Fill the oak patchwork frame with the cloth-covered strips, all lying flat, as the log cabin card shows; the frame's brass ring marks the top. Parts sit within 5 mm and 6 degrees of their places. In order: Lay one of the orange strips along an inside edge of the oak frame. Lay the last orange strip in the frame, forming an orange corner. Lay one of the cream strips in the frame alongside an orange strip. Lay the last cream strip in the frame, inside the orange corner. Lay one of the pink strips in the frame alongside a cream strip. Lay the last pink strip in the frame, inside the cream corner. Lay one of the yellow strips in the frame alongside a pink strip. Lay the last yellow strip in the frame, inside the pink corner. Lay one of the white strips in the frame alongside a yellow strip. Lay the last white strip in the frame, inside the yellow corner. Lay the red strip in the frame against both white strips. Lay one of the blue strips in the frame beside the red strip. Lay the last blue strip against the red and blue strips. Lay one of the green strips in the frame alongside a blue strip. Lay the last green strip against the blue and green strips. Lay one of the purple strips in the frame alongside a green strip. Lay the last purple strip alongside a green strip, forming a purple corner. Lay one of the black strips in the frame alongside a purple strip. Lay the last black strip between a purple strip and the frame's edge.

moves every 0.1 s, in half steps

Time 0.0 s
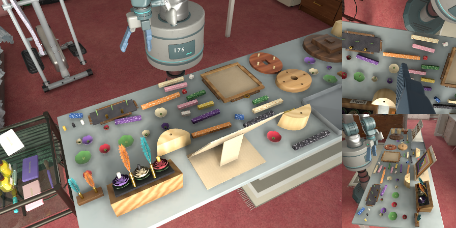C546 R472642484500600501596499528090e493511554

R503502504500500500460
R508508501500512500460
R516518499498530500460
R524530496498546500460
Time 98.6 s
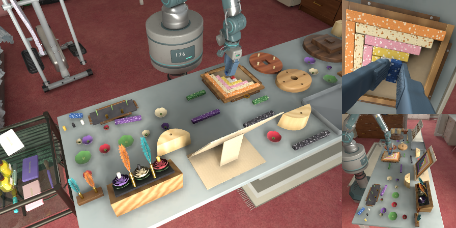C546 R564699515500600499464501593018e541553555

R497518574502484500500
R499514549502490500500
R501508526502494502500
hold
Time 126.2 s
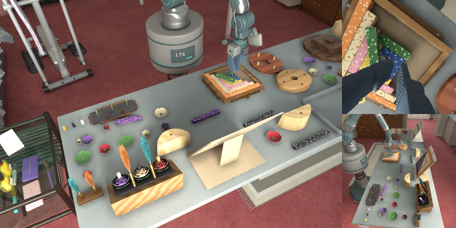C546 R574697517500600500574500567012e546554557

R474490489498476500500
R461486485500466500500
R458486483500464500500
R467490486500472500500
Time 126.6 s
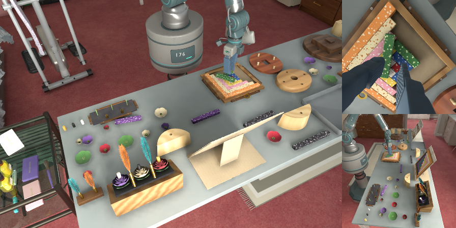C546 R567695514500600500561500579027e540551557

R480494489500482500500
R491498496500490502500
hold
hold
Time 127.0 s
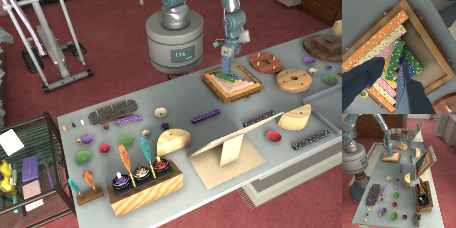C546 R563693512500600500550500586027e538551557

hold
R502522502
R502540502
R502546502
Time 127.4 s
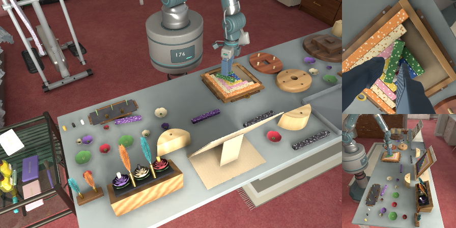C546 R563696512500600500551500586027e540553555

R502540502
R500534502
R500526502498500500485
R502516502
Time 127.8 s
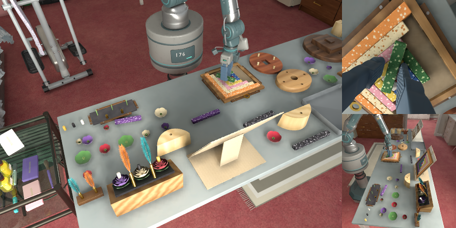C546 R563704512500600500551500586027e543557551

R503506504
hold
R505498503500502500500
R514480508500510500500
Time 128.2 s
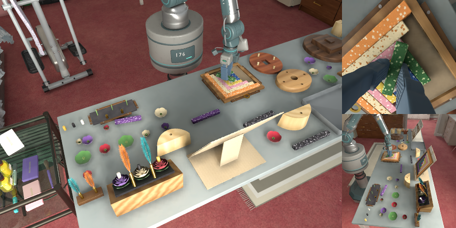C546 R563705512500600499551500586018e543557551

R529464515500520500500
R554472529500538500500
R574492539502554500500
R581506542502558500500
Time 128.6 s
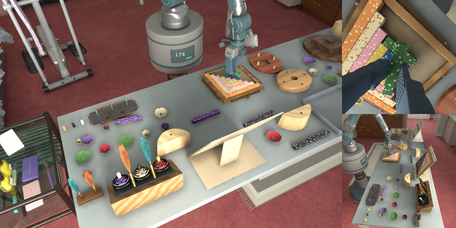C546 R571699516500600499567501574018e547555557

R574508539502554498500
R556506530502542498500
R538504519500528498500
R520502511500514500500
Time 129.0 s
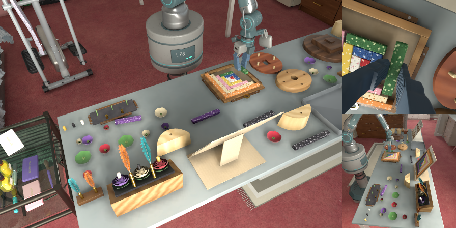C546 R584700523500600500590500545018e553557560

hold
R502502502
hold
hold
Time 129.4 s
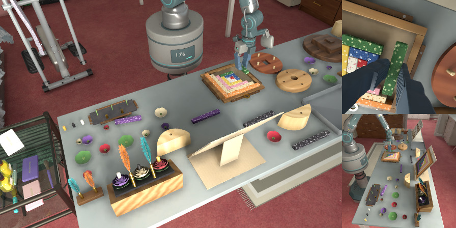C546 R585700524500600500590500543018e554557560

R502502502500500500500
R504508497
R508522490
R510534486500502500500
R510540486
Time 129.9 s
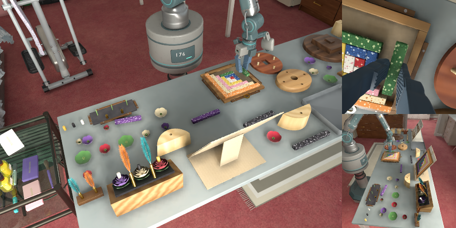C546 R586704522500600500591500542018e556560558

R506532491
R504520497
R502508502500500500510
R503504504500500500504
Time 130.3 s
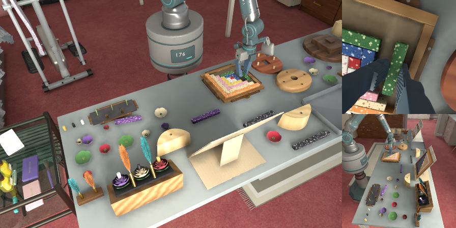C546 R587708521500600500591500542018e558563555

R502498502
R500488502
R491486498
R478492492
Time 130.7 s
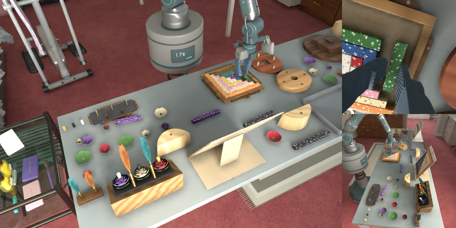C546 R586706520500600500591500542023e556561556

R472500489
R478502490
R487502494
R493502497
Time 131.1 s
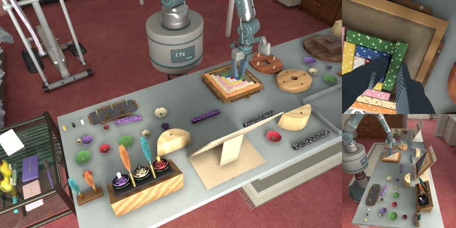C546 R581706518500600500591500542023e554561554

hold
R500502502
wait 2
R505502503
R509498506
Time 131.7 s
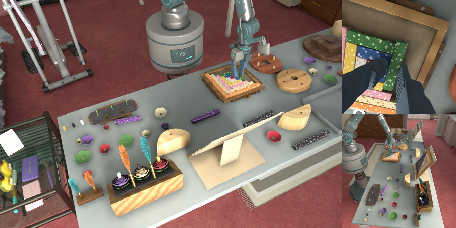C546 R581706518500600500591500542023e553561554

R511486506
R502470502500498500504
R473462487500490500500
R440464472500482500500
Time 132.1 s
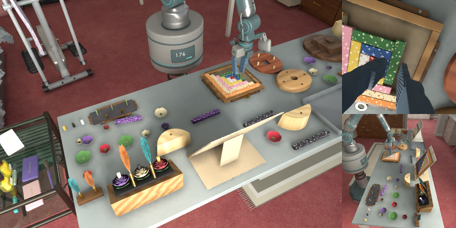C546 R580701517500600500589500545026e550557556

R416474461500478500500
R407482456498474502500
R402492455498472502500
R400498453498472502500
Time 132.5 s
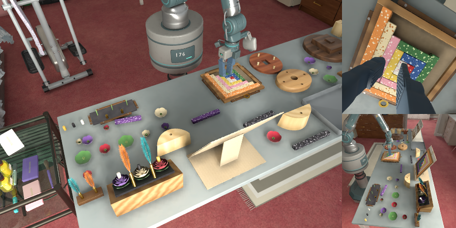C546 R561696508501600500580499560027e538553553

R398500454500472502500
R400500453498472502500
R400502453498472502500
R400502453499472504500
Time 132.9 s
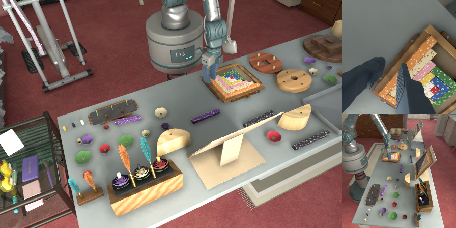C546 R542696499501600500568499574027e526552548

R400502453499472504500
R398502454499472504500
R398502452498472502500
R400502453498472502500
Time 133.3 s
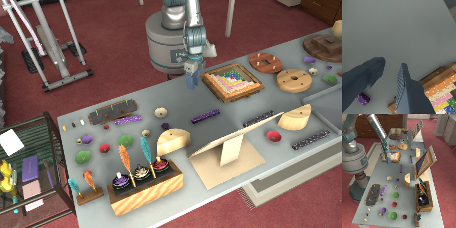C546 R519696487501600500549499587027e515554543

R400502453498472502500
R400502453499472504500
R398500452499472504500
R400500453500472502500
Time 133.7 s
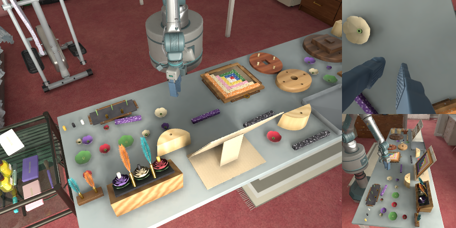C546 R497696477501600500530500595027e503557538

R400502453500472502500
R400502453498472502500
R400500453498472502500
R400500455498472502500
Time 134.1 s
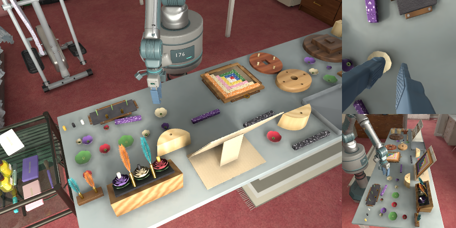C546 R476696466501600500510499600027e492563533

R400504453498472502500
R402508455498474502500
R407512456498474502500
R416512461498476502500
